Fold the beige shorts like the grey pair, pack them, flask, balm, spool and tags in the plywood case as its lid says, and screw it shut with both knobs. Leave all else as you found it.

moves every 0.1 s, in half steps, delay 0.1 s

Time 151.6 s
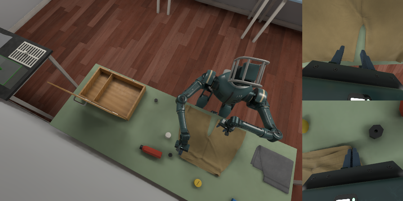C566 R556859285492585449409515539003e558806389 L641837340493600500425495566050e712793314

L472508578500532494500e432494511
L473510574502532493500e429496516
L475510567502528493500
L479508553501522496500
L487506538499516496500
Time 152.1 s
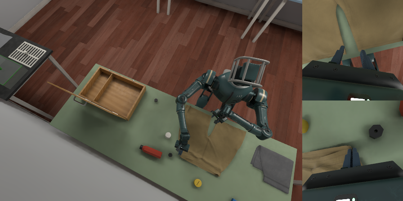C566 R556859285492585449409515539003e558806389 L633840360500600501447499585050e695792318

L493504519
hold
hold
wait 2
B499499501
hold
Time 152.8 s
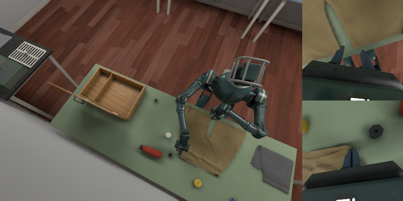C566 R556859285492585449409515539003e558806389 L632841363501600501451500587050e692792319

B499498502
R500500500500502500500 B499497503
R498500501 B499496503
B499496503
R498500501500502500500 B499495504
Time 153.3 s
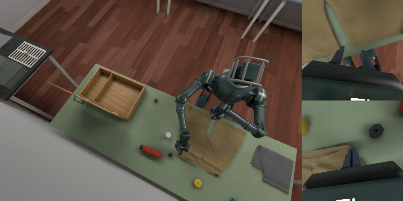C566 R556859286492585449409515538003e557805389 L632841364501600501450500587050e692792320

B498495505
R498500501500502500500 B498494506
R498500501500504500500 B498494506
B498493506
R498502501501502502500 B498492506
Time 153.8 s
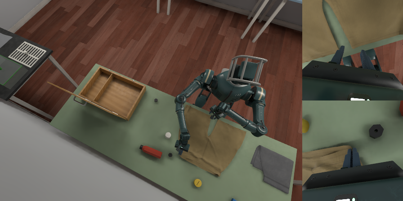C566 R556859286492585448409515539003e555805389 L630841365501600501448500586050e692792323

R498500501501504502500 B498492507
R498500501500504500500 B497492508
R498500501500504500500 B497491509
R496500501500504500500 B497490509
R496502501500504500500 B497489509
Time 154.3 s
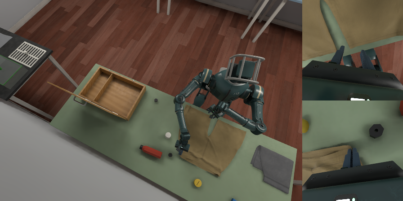C566 R556859286492585448409515539003e553805389 L629841368501600501446500584050e691792327

R498502501500504500500 B497489509
R498500501500504500500 B497489510
R497500499500504500500 B496489511
R496500501500504500500 B496488511
R496500501500506500500 B496487511
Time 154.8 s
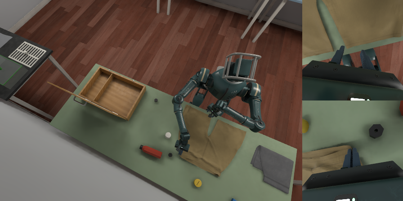C566 R556859286492585448409515539003e550805388 L626841370501600501442500582050e690792333

R496500501 B496487511
R498500501501504502500 B496487512
R496500501501506502500 B496486512
R496500501500506500500 B496486513
R496500501500506500500 B496486513
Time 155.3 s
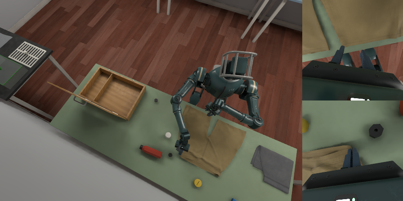C566 R556859286491585449409514539003e546804388 L623841373501600501439500579050e689792339

R497500499500506500500 B496485513
R497500499500506500500 B496485513
R494500502500506500500 B495485514
R496500501500506500500 B495485514
R496500501500506500500 B495484514
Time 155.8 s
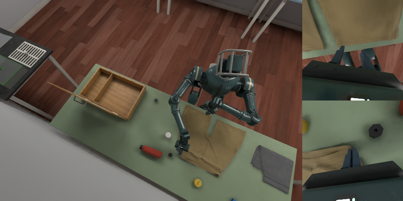C566 R556859286492585449409515539003e542804387 L620841376501600501435500576050e687792345

R496500501500506500500 B496484514
R496500501500506500500 B496484515
R496500501500506500500 B495484515
R496500501500506500500 B495484514
R496500501500506500500 B495483514
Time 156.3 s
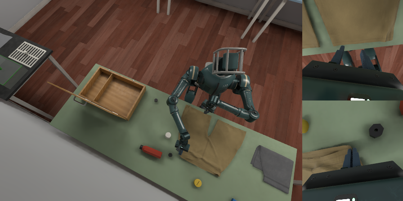C566 R556859286492585449409515539003e537804386 L615841380501600501431500572050e684792352

R496502499501506502500 B495483515
R496500501501506502500 B495483515
R498498501500506500500 B495484515
R496500501500506500500 B495484515
R496502501500506500500 B495483515
